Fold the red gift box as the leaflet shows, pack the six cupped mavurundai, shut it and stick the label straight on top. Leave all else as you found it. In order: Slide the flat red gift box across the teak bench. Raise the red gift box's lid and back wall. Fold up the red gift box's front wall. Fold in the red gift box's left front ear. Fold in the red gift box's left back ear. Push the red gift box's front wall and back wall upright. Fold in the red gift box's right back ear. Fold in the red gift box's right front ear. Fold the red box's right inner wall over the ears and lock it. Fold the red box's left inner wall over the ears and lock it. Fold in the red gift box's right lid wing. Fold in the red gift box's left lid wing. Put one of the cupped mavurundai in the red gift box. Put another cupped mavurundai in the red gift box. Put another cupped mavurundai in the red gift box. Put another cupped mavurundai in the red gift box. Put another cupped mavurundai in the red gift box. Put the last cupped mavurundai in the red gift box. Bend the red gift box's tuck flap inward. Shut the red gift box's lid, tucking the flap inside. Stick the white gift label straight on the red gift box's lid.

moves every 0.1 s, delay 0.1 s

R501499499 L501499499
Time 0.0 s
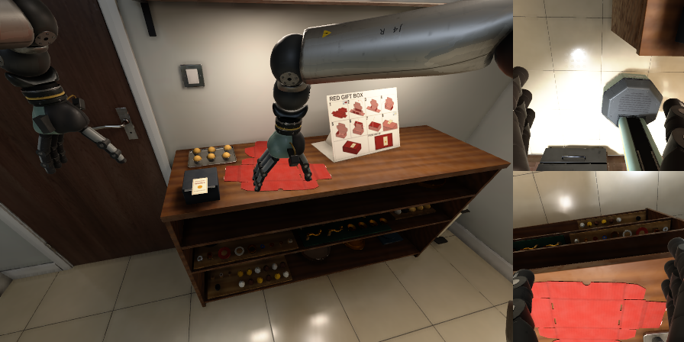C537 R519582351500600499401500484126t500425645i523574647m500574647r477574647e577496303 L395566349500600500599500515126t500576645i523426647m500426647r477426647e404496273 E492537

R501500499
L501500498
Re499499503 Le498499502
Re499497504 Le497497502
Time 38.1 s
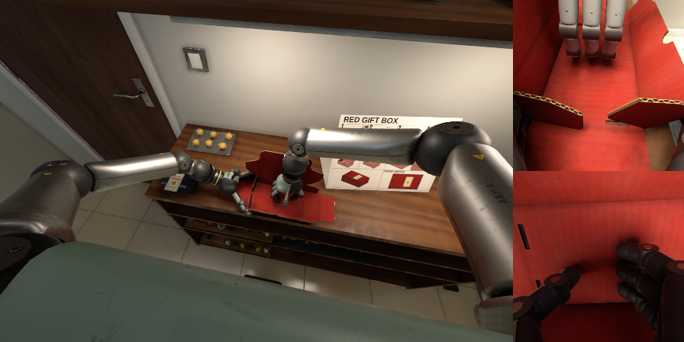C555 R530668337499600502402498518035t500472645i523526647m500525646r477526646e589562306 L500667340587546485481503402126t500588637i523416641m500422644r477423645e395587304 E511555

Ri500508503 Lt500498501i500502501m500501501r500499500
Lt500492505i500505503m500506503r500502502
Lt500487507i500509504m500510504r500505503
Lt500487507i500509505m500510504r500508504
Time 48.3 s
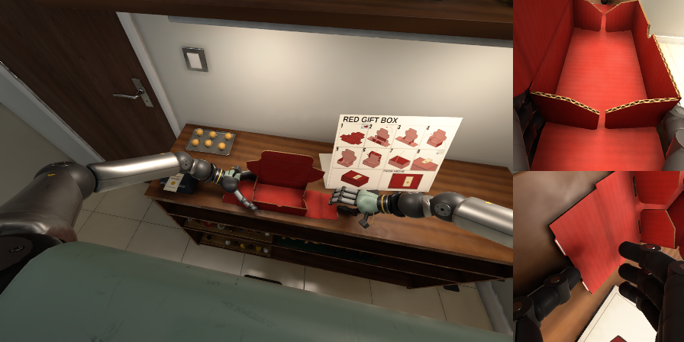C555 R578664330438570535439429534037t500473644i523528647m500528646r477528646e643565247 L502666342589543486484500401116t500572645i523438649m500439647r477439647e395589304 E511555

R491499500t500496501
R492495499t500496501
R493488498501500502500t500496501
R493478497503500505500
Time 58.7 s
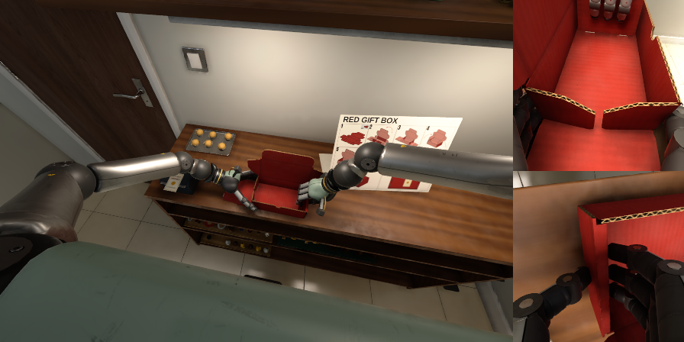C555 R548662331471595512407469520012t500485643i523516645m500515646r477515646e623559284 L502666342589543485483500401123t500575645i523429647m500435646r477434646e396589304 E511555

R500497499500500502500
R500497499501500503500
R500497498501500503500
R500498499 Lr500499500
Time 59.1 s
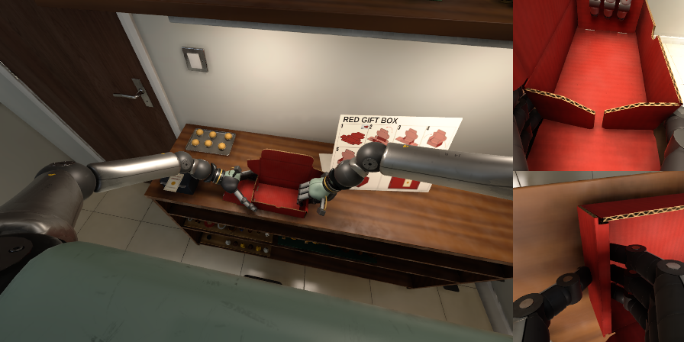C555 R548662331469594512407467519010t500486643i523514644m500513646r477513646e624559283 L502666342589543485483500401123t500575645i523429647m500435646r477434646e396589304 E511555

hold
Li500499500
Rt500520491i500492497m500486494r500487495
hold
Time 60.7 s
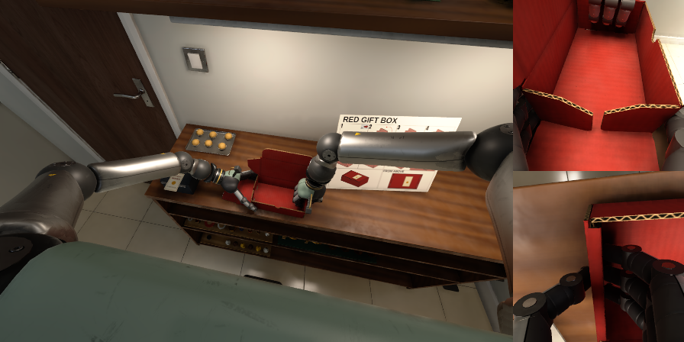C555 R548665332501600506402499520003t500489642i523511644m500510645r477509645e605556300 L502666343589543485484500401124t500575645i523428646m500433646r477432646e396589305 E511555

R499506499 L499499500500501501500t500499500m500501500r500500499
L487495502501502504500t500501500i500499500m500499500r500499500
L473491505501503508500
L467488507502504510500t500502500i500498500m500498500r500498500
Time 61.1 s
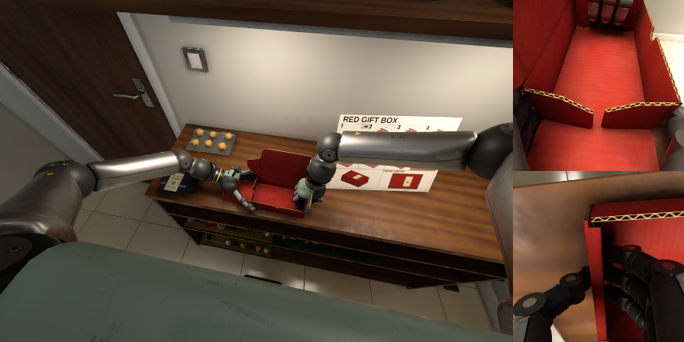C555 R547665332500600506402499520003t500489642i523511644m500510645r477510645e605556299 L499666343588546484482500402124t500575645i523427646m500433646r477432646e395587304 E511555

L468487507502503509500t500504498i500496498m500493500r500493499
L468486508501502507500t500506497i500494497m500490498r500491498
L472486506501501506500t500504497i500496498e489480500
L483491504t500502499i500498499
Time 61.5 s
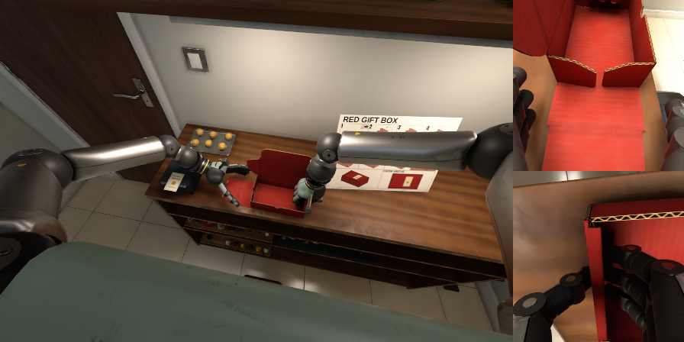C555 R547665332501600506402499520003t500489642i523511645m500510645r477510645e605556299 L485661346580557482479500402126t500578644i523424645m500426646r477425645e389578305 E511555

hold
L500500499
Lt500499500
hold
hold
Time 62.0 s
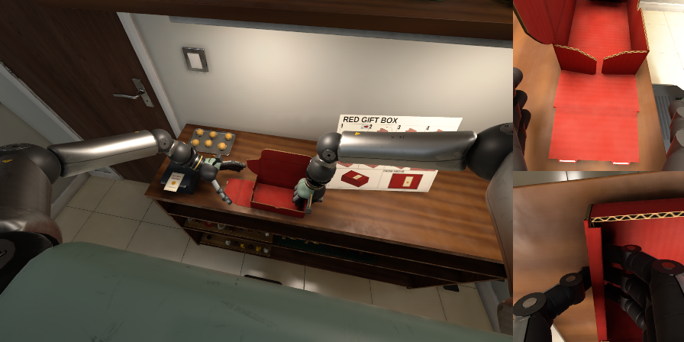C555 R547665332501600506402499520003t500489642i523511645m500510645r477510645e605556299 L480658347579559482478500402126t500579643i523422644m500422644r477422645e387574304 E511555

L500500500
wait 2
L497496501506504501500t500499501i500501501r500502501
L494493501513507502500t500496502i500505502m500504502r500506502
L492491500515508502500t500492502i500508502m500507502r500509502
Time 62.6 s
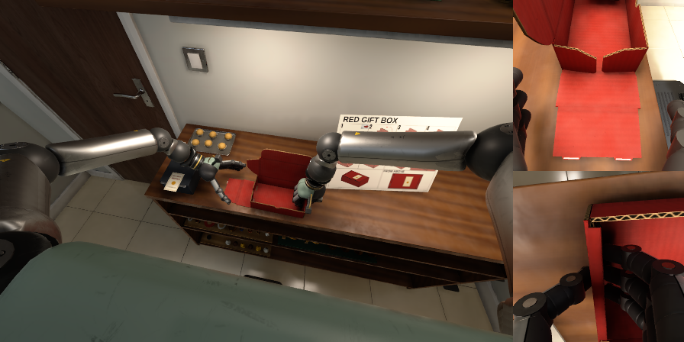C555 R547665332501600506402499520003t500489642i523511645m500510645r477510645e605556299 L479658347577561483474506404126t500579643i523422644m500422644r477423645e386574304 E511555

L492492498514508502500t500489502i500511502m500510502r500511501
L492492499515509502500i500510501m500510501r500510500
L492492499515509501500t500496500i500510500m500510500r500510500
L492492499515509501500t500495500i500510500m500510500r500510500
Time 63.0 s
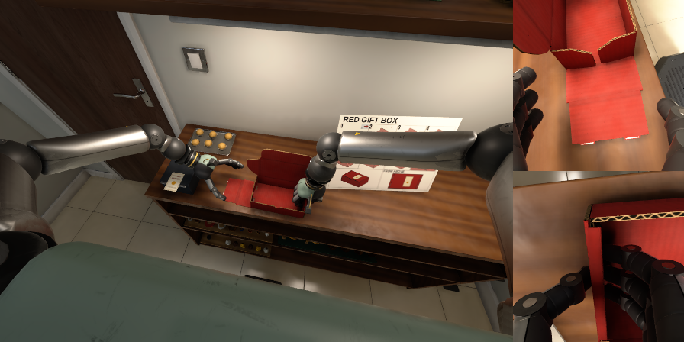C555 R547665332501600506402499520003t500489642i523511645m500510645r477510645e605556299 L476654347574566488462526411117t500569645i523434647m500433647r477436647e383569302 E511555

L492492500515508502500t500493500i500511500m500510500r500511500
L492493500514508502500t500491500i500511500m500511500r500511500
L493494500514509501500t500491500i500512500m500511500r500512500
L495495500514509501500t500491500i500512500m500512500r500512500
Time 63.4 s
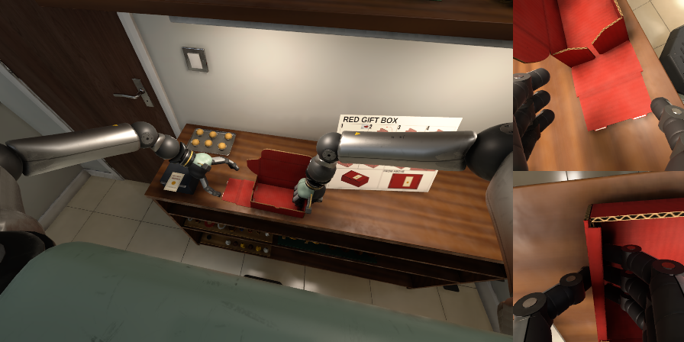C555 R547665332501600506402499520003t500489642i523511645m500510645r477510645e605556299 L472651347571570494449546427095t500560645i523449647m500448646r477450647e378565298 E511555

L495496502515509501500t500491500i500512500m500512500r500512500
L497498502514509501500t500491500i500511500m500512500r500512500
L497499502514509500500t500490500i500512500m500512500r500512500
L498500503514510500500t500490499i500512500m500512500r500511500e499496500
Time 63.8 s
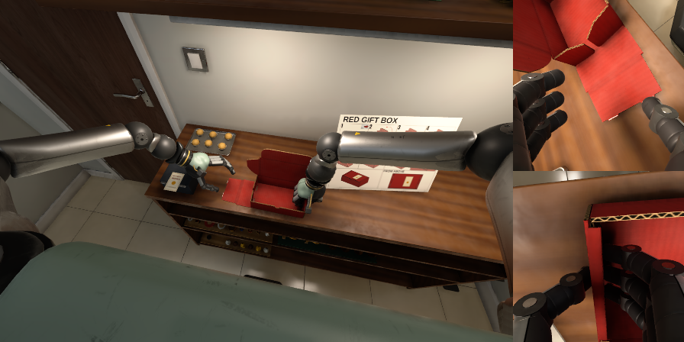C555 R547665332501600506402499520003t500489642i523511645m500510645r477510645e605556299 L470650348570572499440557444075t500552645i523461647m500460646r477462647e376564296 E511555

L498501503514510501500t500489499i500505500m500511500r500505500
L499501504514509501500t500490500i500505500m500505500r500505500
L499501503513509500500t500490500i500504500m500504500
L499501503513509500500t500489500
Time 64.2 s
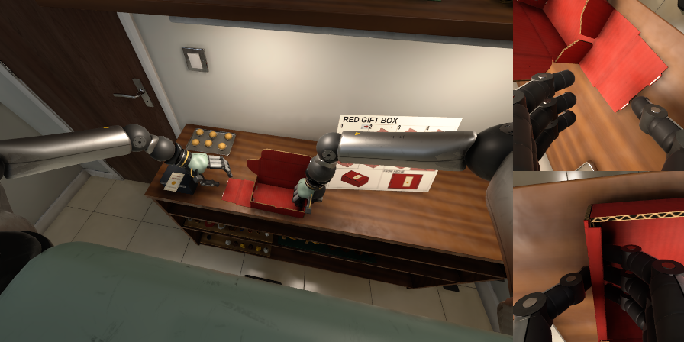C555 R547665332501600506402499520003t500489642i523511645m500510645r477510645e605556299 L469651350569572505433567467053t500541645i523469647m500470646r477470647e375562295 E511555

L499502503511508501500t500497500
L499503502510507501500t500488498i500507499m500507499r500507499
L500504502508505500500t500498500i500500499m500501500r500501500
L500505500505503500500t500496500i500499500m500499500r500499500
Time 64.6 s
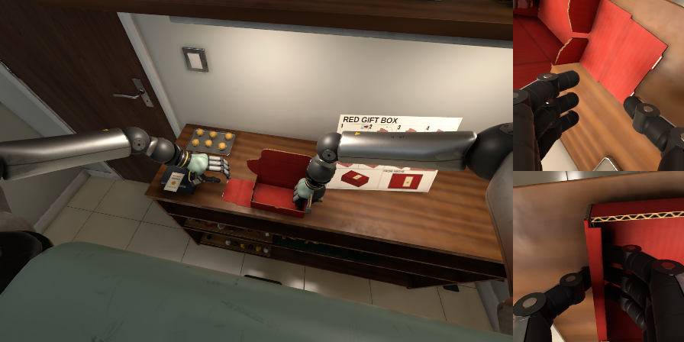C555 R547665332501600506402499520003t500489642i523511645m500510645r477510645e605556299 L468652351570571508430570486041t500532644i523474646m500474646r477474646e375562295 E511555

L500505500503502500500t500498500
L500506500t500498500
L501507500
L502507499
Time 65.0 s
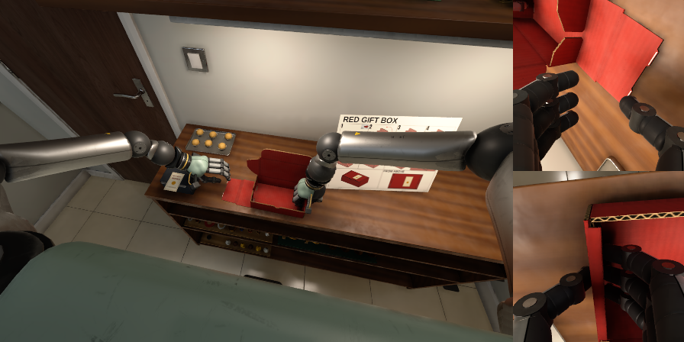C555 R547665332501600506402499520003t500489642i523511645m500510645r477510645e605556299 L468655352570571509430570491040t500530645i523472647m500472646r477472646e375563295 E511555

L502507499
L501507500
L501506500
L501506499
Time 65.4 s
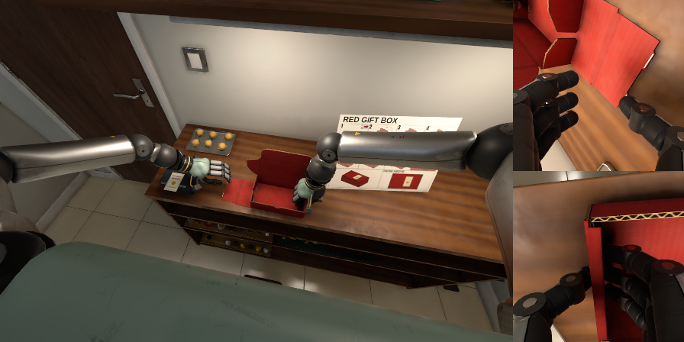C555 R547665332501600506402499520003t500489642i523511645m500510645r477510645e605556299 L468658352570571509430570491040t500530645i523472647m500472646r477472646e376565296 E511555

L501507499
hold
hold
hold
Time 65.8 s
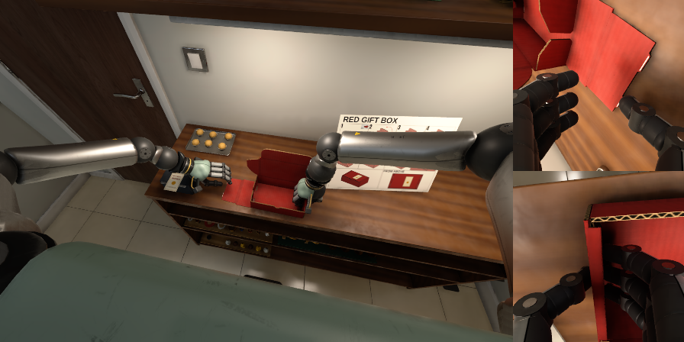C555 R547665332501600506402499520003t500489642i523511645m500510645r477510645e605556299 L469660351570571509430570490040t500530645i523472647m500472646r477472646e377566296 E511555

hold
L502511498
L503520496501499500500
L506515495
L508504496
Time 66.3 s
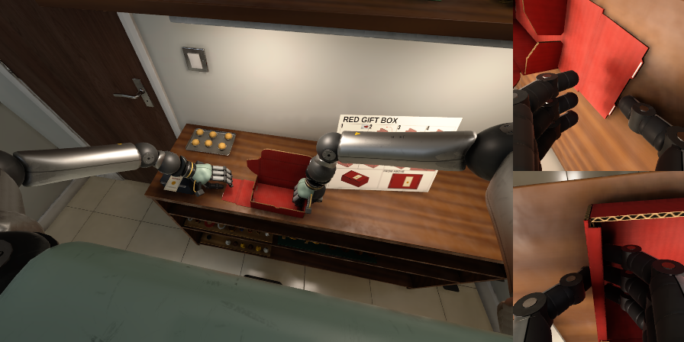C555 R547665332501600506402499520003t500489642i523511645m500510645r477510645e605556299 L469665350570571510430571490039t500529644i523472647m500472646r477472646e378569297 E511555

L509501496
L509500497t500502501
L507497498
L506492498t500502501
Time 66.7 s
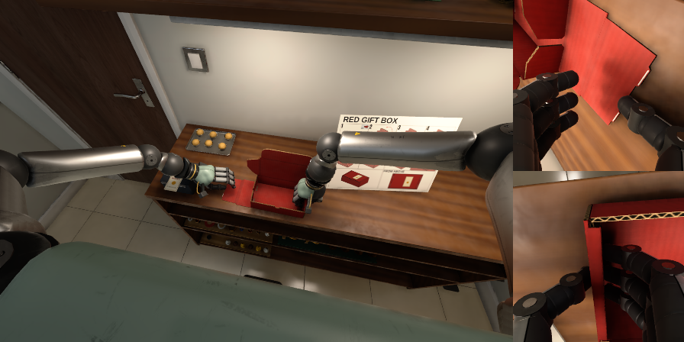C555 R548665332501600506402499520003t500489642i523511645m500510645r477510645e605556299 L472665350569571511429570490039t500529644i523472647m500472646r477472646e379570297 E511555

R500506498499501500500 L506482496500500496500t500501501e496492498
L506473495500500492500t500499501
L509470494500501490500t500496500
L513471493501501490500t500495500
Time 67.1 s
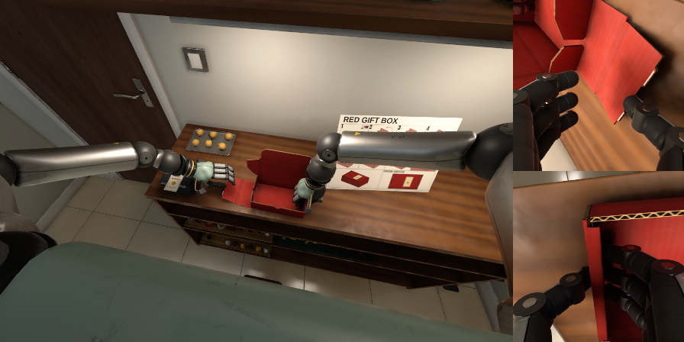C555 R548665332501600506402500520003t500489642i523510645m500510645r477510645e605556299 L473657349574567511434575491045t500534646i523472647m500472646r477472646e377567295 E511555

L517473493501500490500t500494499
L520474493501500490500t500494499
L522478493501500490500
L525483493501500489500t500496499
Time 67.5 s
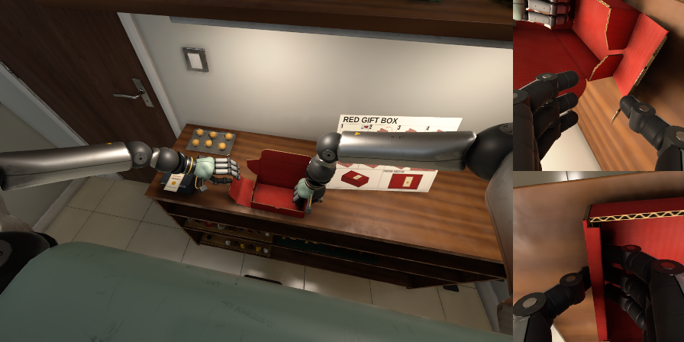C555 R548665332501600506402500520003t500489642i523510645m500510645r477510645e605556299 L480646347582556512444583493040t500530645i523472647m500472646r477472646e374565292 E511555

L528491493501500489500
L530498494501500489500
L531500494501500491500
L531500493501500494500
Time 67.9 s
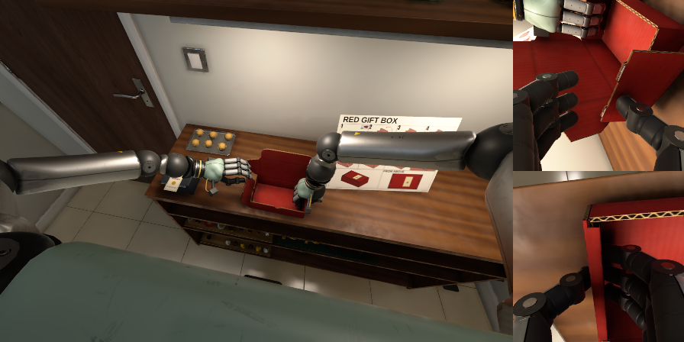C555 R547665332501600506402500520003t500489642i523510645m500510645r477510645e605556299 L494642344590541513459591494037t500526644i523472647m500472646r477472646e377571294 E511555

L530502493500500496500t500502501e514513512
L529506493500500498500e516512514
L528511494500500501500t500504501
L524514494500500504500
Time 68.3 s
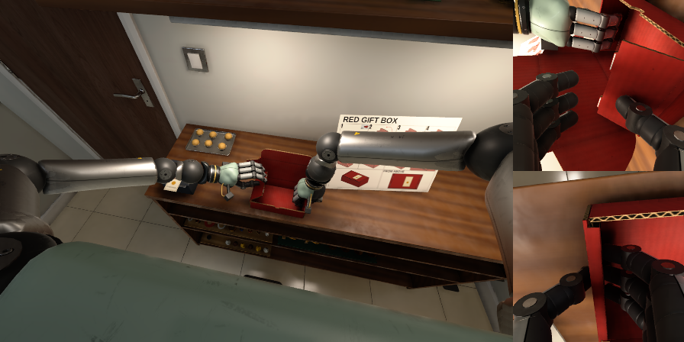C555 R547665332501600506402499520003t500489642i523510645m500510645r477510645e605556299 L505644342591538513462592494037t500527645i523472647m500472646r477472646e382575298 E511555

L515510496t500504501
L501502499t500504501
L478491504500500501500t500504501
L457484509500500502500t500504501
